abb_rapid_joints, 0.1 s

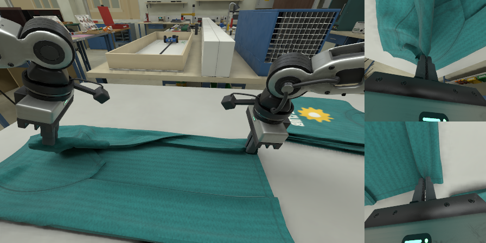R joints 124 36 -122 112 -78 67 -22, 438 -144 829, 19 0 -98, 98 0 19, 5. L joints 136 56 -126 118 102 -105 -20, 355 328 892, -8 42 -90, -96 -29 -6, 3. Torso joints 232. Base. Head 6 36. Camera 127 9 1122, 81 8 -58, 10 -100 0
T_ROB_R: MoveAbsJ [124.2,36.4,-122.1,112.1,-78.3,67.0,-21.9], vmax, fine, tool0;
T_ROB_R: g_MoveTo 4.6;
T_ROB_L: MoveAbsJ [136.3,55.6,-126.1,118.2,101.9,-105.3,-20.2], vmax, fine, tool0;
T_ROB_L: g_MoveTo 3.1;
Set_torso [232.5];
Set_base [0.0,0.0,0.0];
Set_head [5.6,35.6];

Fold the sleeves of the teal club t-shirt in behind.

T_ROB_R: MoveAbsJ [124.2,36.4,-122.1,112.1,-78.3,66.9,-21.9], vmax, fine, tool0;
T_ROB_R: g_MoveTo 4.1;
T_ROB_L: MoveAbsJ [135.0,59.2,-126.7,120.4,101.4,-103.3,-18.4], vmax, fine, tool0;
T_ROB_L: g_MoveTo 3.5;
Set_head [5.8,35.8];
